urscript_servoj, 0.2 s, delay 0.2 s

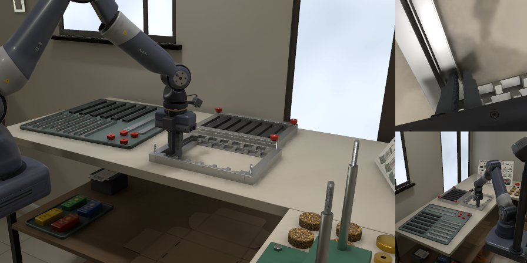R joints 38 46 83 0 51 -38, 440 -295 17, -1 0 -100, 0 -100 0, 10. Torso joints 511. Base. Camera -505 -889 445, 83 46 -31, 49 -87 1
servoj([0.6578, 0.8113, 1.4531, -0.0078, 0.8837, -0.6548])
rq_move(232)
set_torso([0.511])
set_base([0.000, 0.000, 0.0000])

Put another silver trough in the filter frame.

servoj([0.6278, 0.7042, 1.4697, -0.0071, 0.9747, -0.6304])
set_base([0.000, 0.000, 0.0001])
